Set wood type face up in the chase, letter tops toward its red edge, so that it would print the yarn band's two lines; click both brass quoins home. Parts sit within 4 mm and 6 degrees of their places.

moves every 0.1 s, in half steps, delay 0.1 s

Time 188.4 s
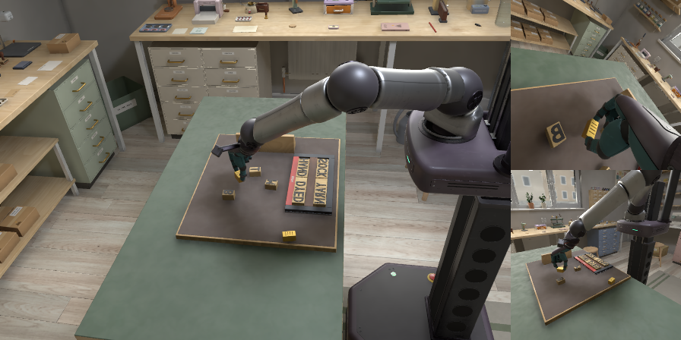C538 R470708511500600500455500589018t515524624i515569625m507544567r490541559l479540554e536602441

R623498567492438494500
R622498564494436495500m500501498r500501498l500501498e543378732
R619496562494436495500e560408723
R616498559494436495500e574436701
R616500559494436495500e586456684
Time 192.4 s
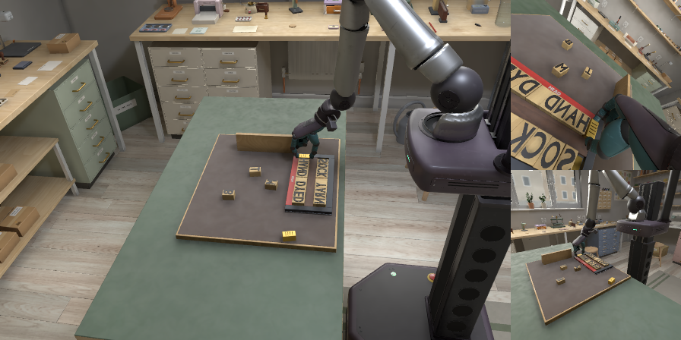C538 R521714536500600499402500518019t515523624i515569625m507545563r490542556l478542551e555577523

Rt500501500i500499500
Rt500498500i500502500
Rt500496500i500504500
hold
Rt500498500m500500501
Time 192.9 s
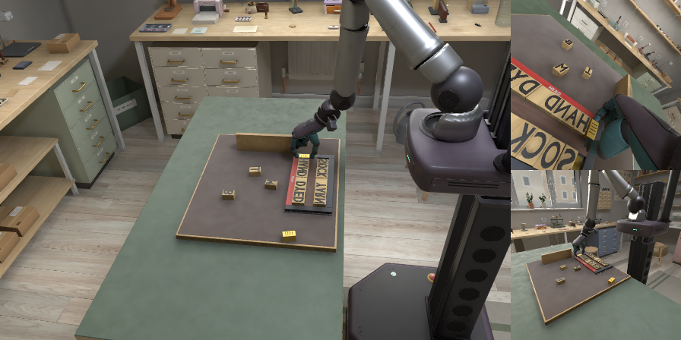C538 R521714536500600499402500518023t514521624i515572626m507545563r490542556l478542551e555577523

Ri500501500m500499503r500499502l500499501
hold
Rl500500501
Rr500500501l501500501
R503490499i500501500r500500501l501500501
R503472499
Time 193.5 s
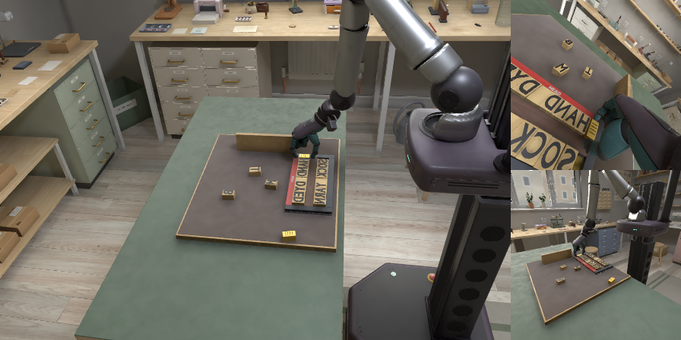C538 R521714536500600499402500518025t514519624i515574626m507544566r490541558l478541552e555577523

R500460487t500499500i500502500m500500504r500500502l500499503
R494462466500498500500m500500506l500499504
R487476431500496500500t501499500m500500506r500500502
R478488398500492500500m500500504r500500502l500500503
R474496371502490501500
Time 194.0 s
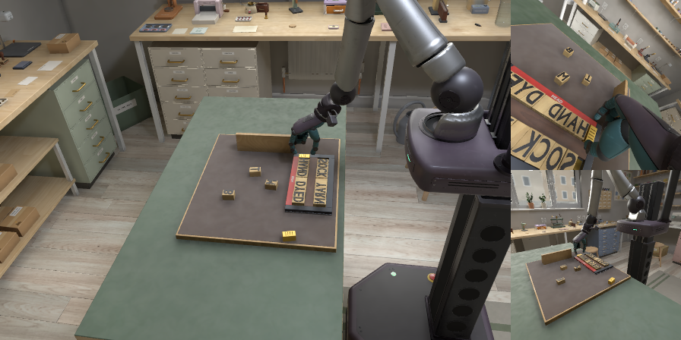C538 R520708533500600499401500517026t514518624i515576626m507543571r490541560l478540556e558571518

R472500357502488501500r500500502
R471502350500488500500m500500501l500500501
R469502349500488500500r499500502
R469502349500488500500r499500502
R471502350500488500500r500500502l501499501
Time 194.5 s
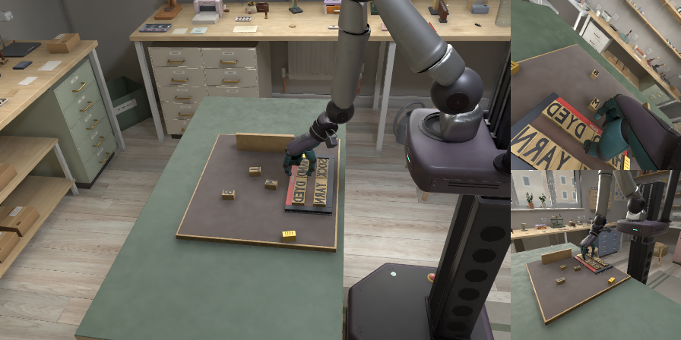C538 R513707501500600500400500509027t515518624i515576626m507543574r490541563l478540558e550569496

R471502350500490500500
R471502350500490500500r500499501
R471500354499490502500r500499501
R475500365499490502500
R479502388499490502500
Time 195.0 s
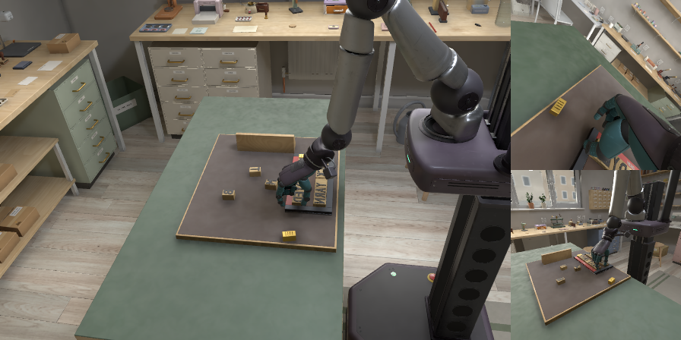C538 R506707469500600500400500500027t515518624i515576626m507543574r490540566l479539560e549570470

R484506414
R491510446500496500500
R495516473
R499514493
hold
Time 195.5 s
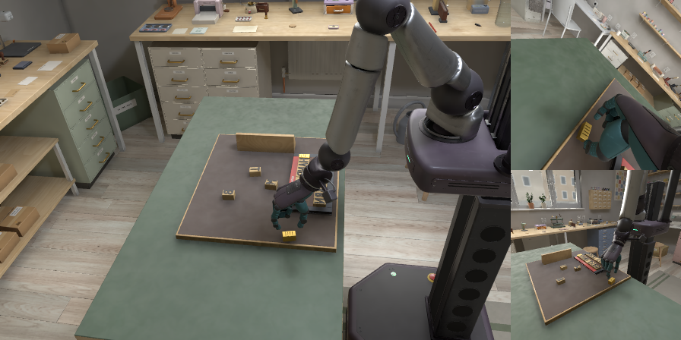C538 R503708451500600500400500496027t515518624i515576626m507543574r490540566l479539560e550572456

hold
hold
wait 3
R502500505
hold
hold
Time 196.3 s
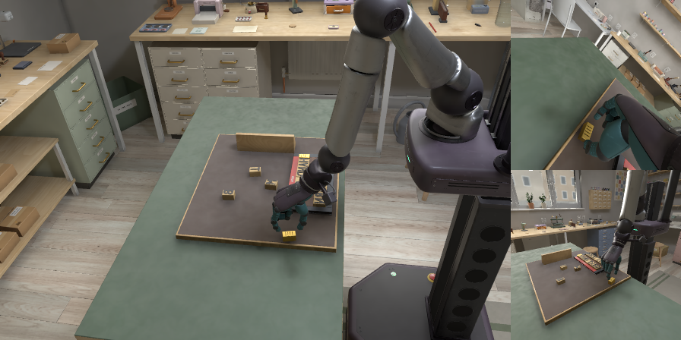C538 R503709451500600500400500496027t515518624i515576626m507543574r490540566l479539560e550573456

hold
hold
R503520504
R503536504498498499500
R502540505
R501530503t500505500i500494500
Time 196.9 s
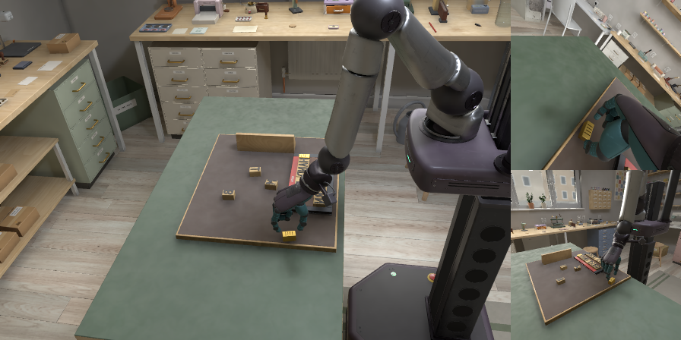C538 R503712451500600500400500495027t515518624i515576626m507543574r490540566l479539560e547575456

R503518504
Rt500505500i500494500
Rt500504500i500493500
R502502501t500502499i501496499
Rt500507499i501491498m500500498r500500499l500500499
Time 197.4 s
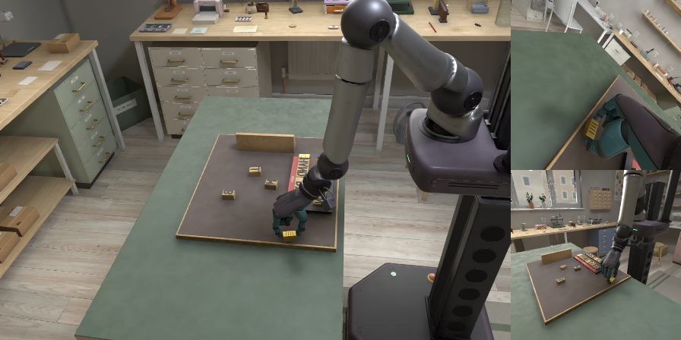C538 R503716451500600500400500495020t515522625i515570626m507543574r490540566l479539560e544578457

Rt501513497i502487496m500500497r500500497l501500497
Rt501515497i502486496m500500497
Ri502485496m500500497r500500497l501500497
Rt501515497m500500497r500500497
R502496501m500500497r500500497l500500498
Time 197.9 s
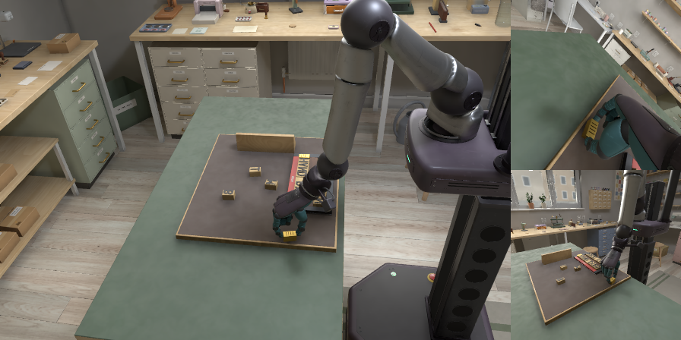C538 R503716451500600500400500495018t515523624i515568625m507544571r490540563l479539556e544578457

R502476501m500500497r500500497l500500498
R504452506
R510444525500502500500m500500497r500501497l500501498
R522452551501504498500
R536472586500508496500
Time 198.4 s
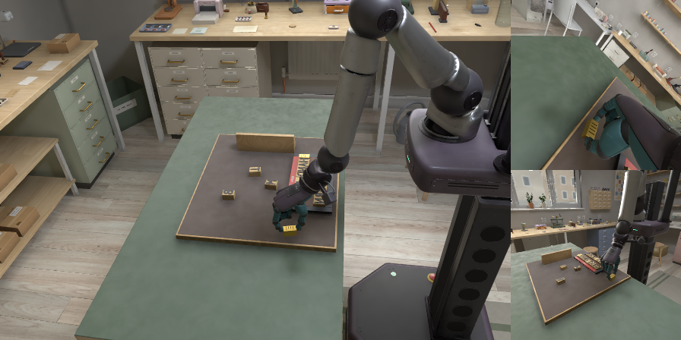C538 R503710452500600500400500495018t515523624i515568625m507544566r490540559l479540553e549573459

R545488613500510496500i502486497m500501498r499501499l500501499
R554498635499510493500
R559502644499510493500
R560502647499510493500r500501499l500501499
R561502648499512493500
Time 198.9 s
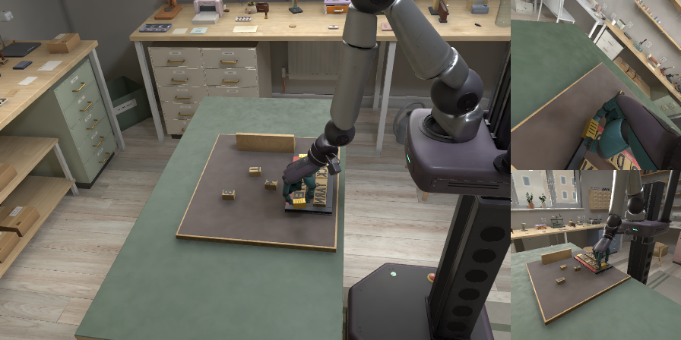C538 R512706476504600500400504502019t515523624i515569626m507545563r490541557l478541552e550567478

R561500648501512494500
R561500648499512493500
R560500647499512493500e555492611
R560502647499512493500e565494608
R557502639501510494500
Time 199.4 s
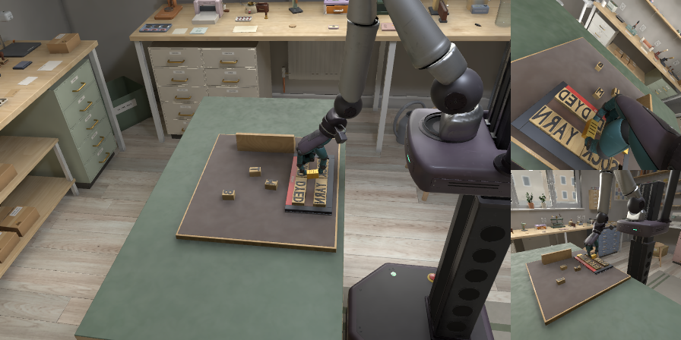C538 R525706508509600498401509510019t515523624i515569626m507545563r490542556l478542551e557566505

R552502626501510494500
R541506598500508496500
R530512570500506496500
R516522539t502515496r500501500
R507526517
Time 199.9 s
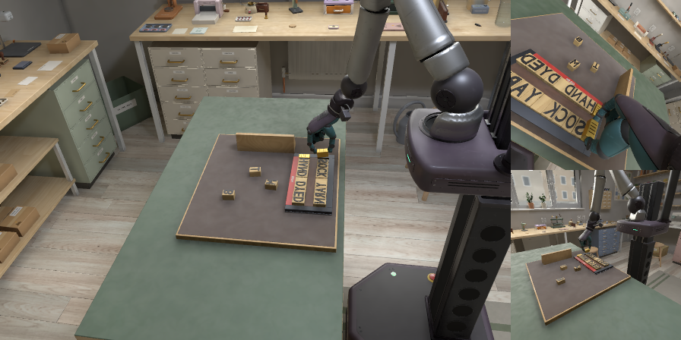C538 R536707533513599497402514517019t515523624i515569626m507545563r490542556l478542551e570567523

R503524504
hold
hold
hold
hold
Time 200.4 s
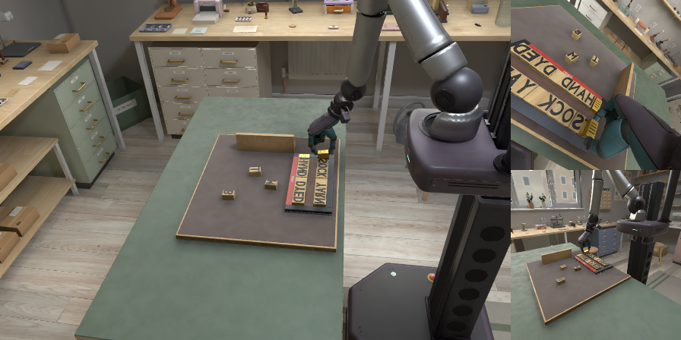C538 R536710535514599497403514517018t516523624i515569626m507545563r490543556l478542551e567570526

R501502498
R501504494
R499508488
R500510487499500502500
R501510489
R500508496
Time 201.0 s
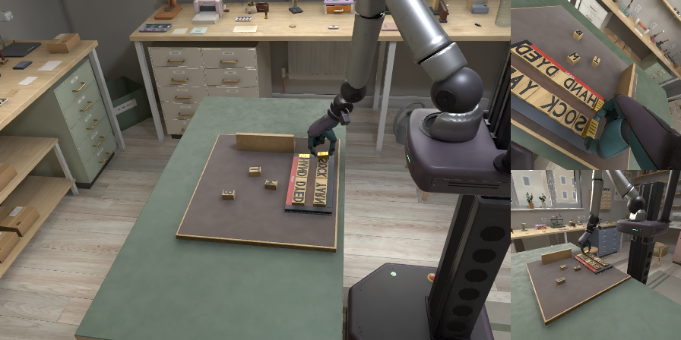C538 R536711534513599497403514517018t516523624i515569626m507545563r490543556l478542551e566570525

R498508499
R496508500500500504500
R500510500502500510500
R507510499503500517500
R512512499505500522500
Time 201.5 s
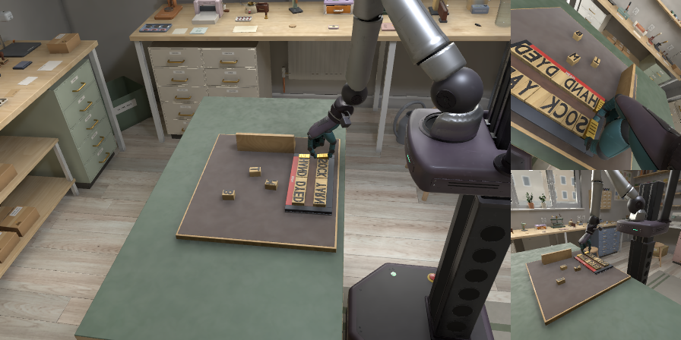C538 R536713534510599497402510518019t516523624i516568626m507545563r490543556l478542551e564572526

R512510499504500520500
R507506499503500512500
hold
R503502499
hold
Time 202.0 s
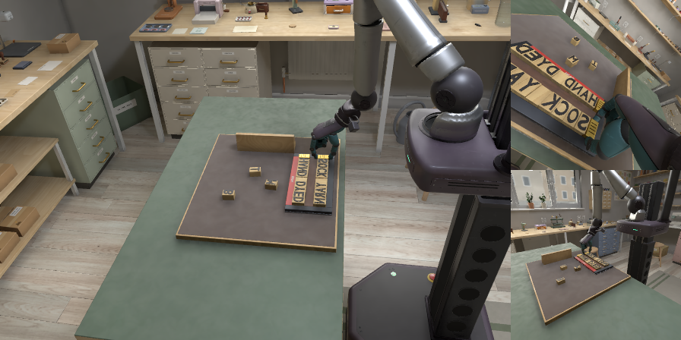C538 R536714534500600499402500518019t515523624i515569626m507545563r490543556l478542551e562576529

hold
Rt501507499i500493498
Rt500499500i500499500
Rt500498500i500502500
Rt500496500i501504500
hold
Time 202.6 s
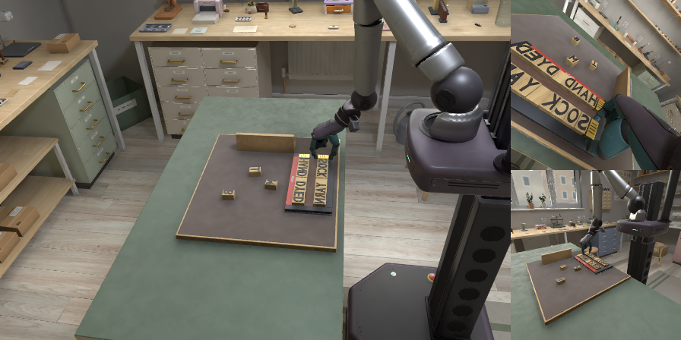C538 R536714534500600499402500517021t515521624i515570626m507545563r490543556l478542551e562576529

Rt500498500
Rt500501500
Rt500501500
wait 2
R502490501
R504466502
R505456503502500501500i500502500m500499504r500498502l500499501
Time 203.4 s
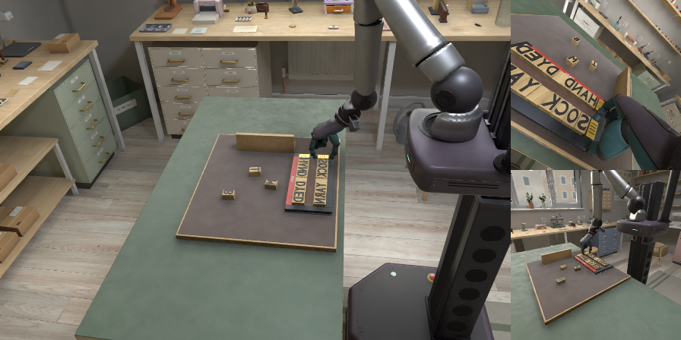C538 R536713534500600499402500517024t515520624i516573626m507545563r490543556l478542551e562576529

R506466501i500501500m500499507r500499504l501498505
Rm500499507r500497505l500499503
Ri499500500m499500506r500499506l501498503
Rm499500504l501499504
Rr500501503
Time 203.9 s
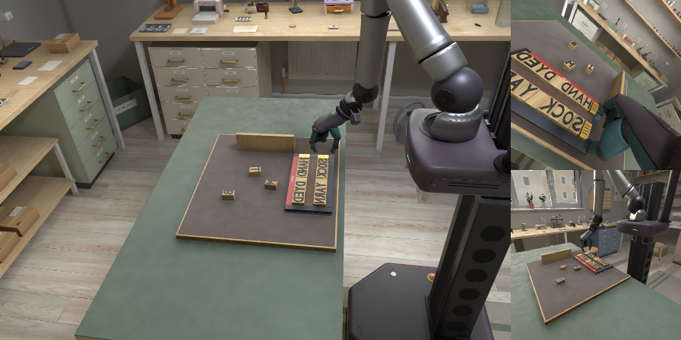C538 R537708534500600500402500518024t515520624i515575626m506543572r490540563l478539555e567570526

Rr500500502l500500503
Rm500500501r500500502
R501502498l500500501
hold
hold
R501502498
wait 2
Rt504502501i500503500m500501501
Rt528516498i500515499m500501514r500499505l500500501
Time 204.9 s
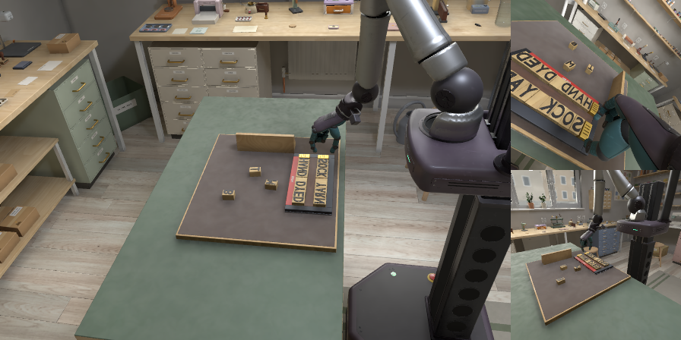C538 R537708534500600500402500517024t516520624i515575626m506543574r490540566l479539559e567570526

Rt548537486i504545490m498530546r498509534l500499513
Rt546555468i506555479m497582544r494551553l493522540
Rt518562457i509546475m499600512r493594530l481565536
Rt491550463i508523483m501572484r495587499l481577512
Rt487526480i506510490m501529483l488557485
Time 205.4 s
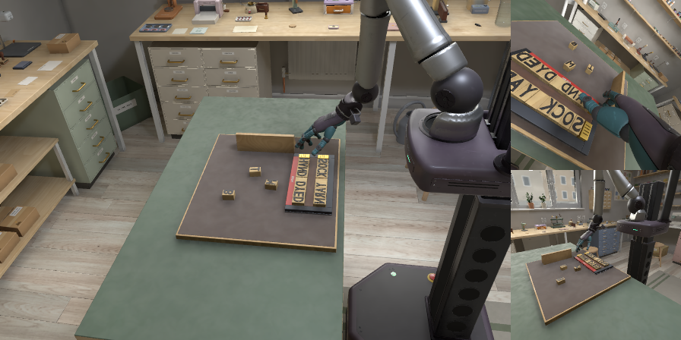C538 R537708534500600500402500517035t571585587i523637603m504633618r483612619l466582605e567570526

Rt492507496i501500500m500506495r500513490l497522486
Rt499492507i494478518m499479513r500493504
Rt494478513i491445529m500431515r502451516l502485510
Rt483466511i493419521m501405481r506413494l511441512
Rt470458500i497435507m502427454r506420460l517423482
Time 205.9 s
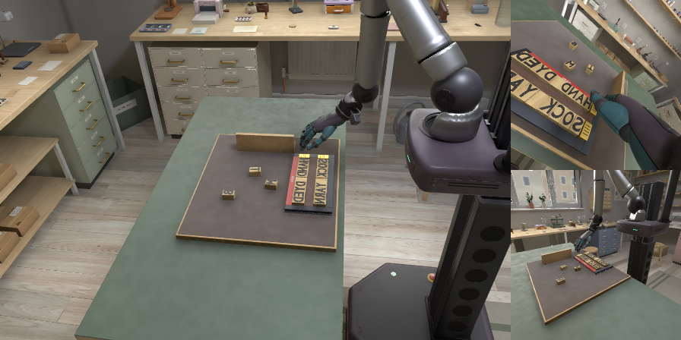C538 R537708534500600500402500517000t554587587i518603625m504596625r484604619l461608597e567570526

Rt472466493i501461497m501469456r503457448l513444459
Rt481478493i501486497l509480466
Rt493492496l503498487
Rt496498497m501500497l501500495
R503510499t498498498i500497499r500500499
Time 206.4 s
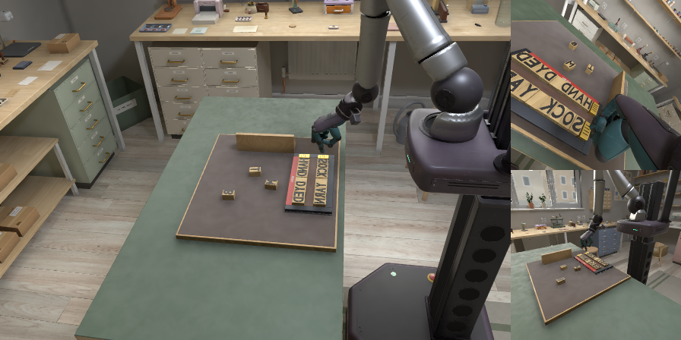C538 R537708534500600500402500517000t523546582i517551625m506544576r490540567l477538564e567570526

R502522501500502500500m500500499
R504530502t499499499l500500499
R503532504
R504526502
R504524500
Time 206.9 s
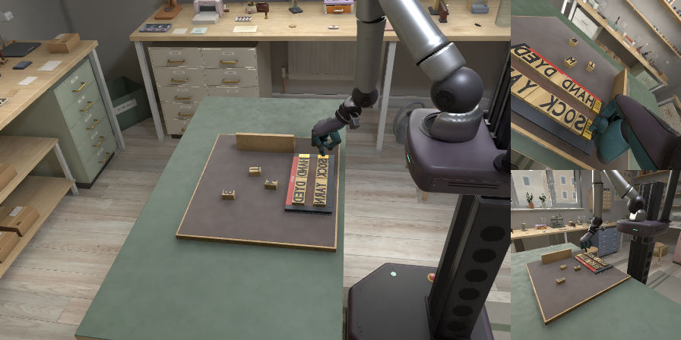C538 R536712535499600500402499518000t521544580i517546624m506544574r490540566l478539560e564574528

R506530501
R506534501i499504501
R509534500
Ri499507503
R515522496i498509504
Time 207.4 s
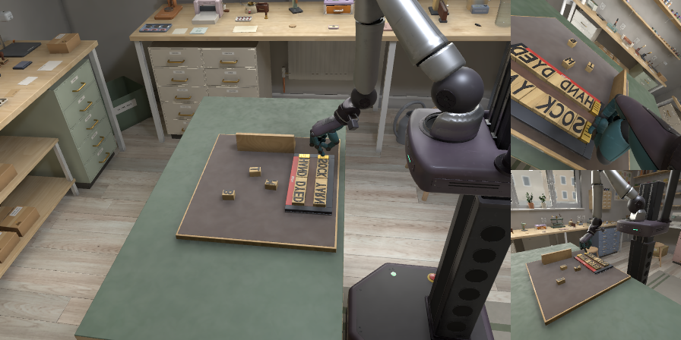C538 R535712535498600500402497518000t521544580i518542622m506544574r490540566l477539560e563575529

R516500494i498510504
R514490494500500496500i498510504
R508490497i499508502
Ri499503501
Ri500499500
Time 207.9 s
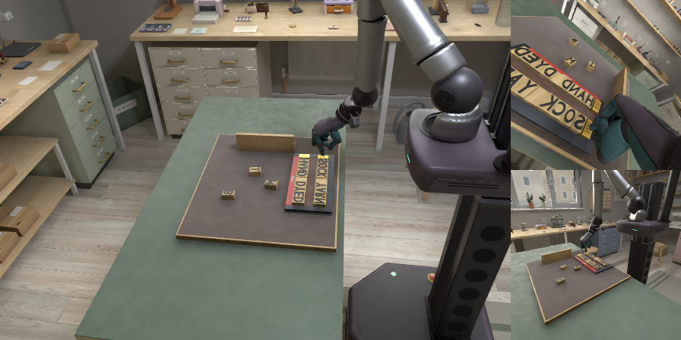C538 R537711534500600500402500518000t521544580i517550625m506544574r490540566l477539560e565573528

R501500498i500499500
Ri500498499
R491498500
R476490504
R449490509
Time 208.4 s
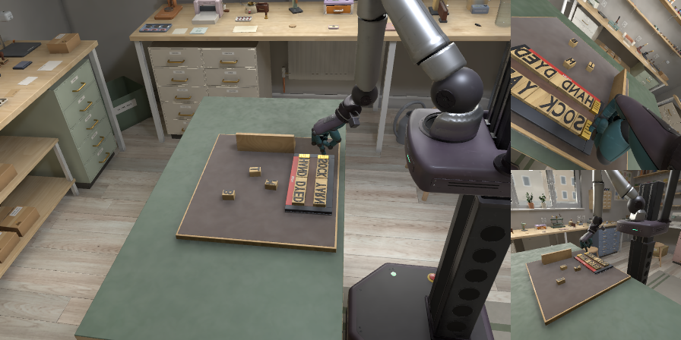C538 R536710534500600500402500518000t521544580i518546624m506544574r490540566l477539560e565572527

R422496513i500502501
R420506514
R441514511
R472520507
R492524503
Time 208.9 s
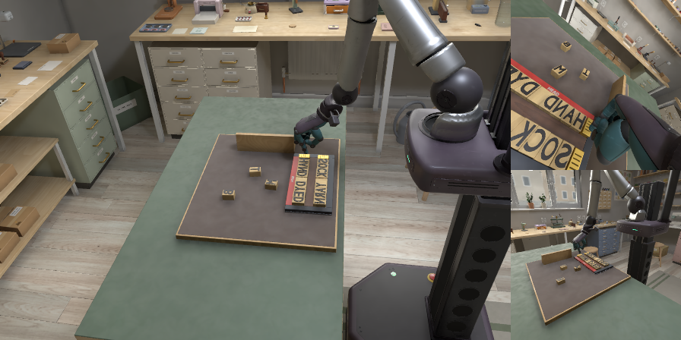C538 R523710537500600500402500518000t521544580i518547624m506544574r490540566l477538560e562573525

R499524502
R504524500
R507530499i499504501
R509532500i499505502
R509534500i499504501
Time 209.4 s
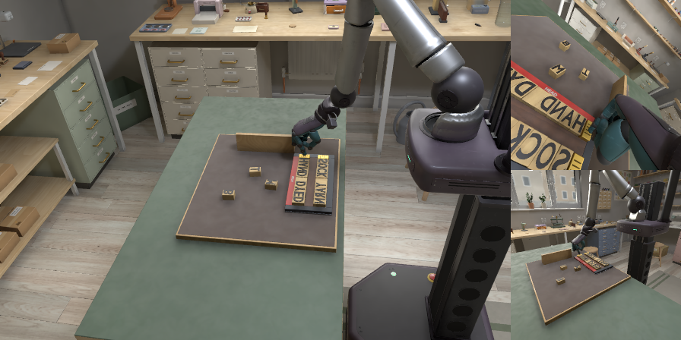C538 R521712538499600500402498518000t521543580i518543623m506544574r490540566l477538560e560575526

hold
R512522497i499506502
R511500496i498508503
R511488496i498509503
hold
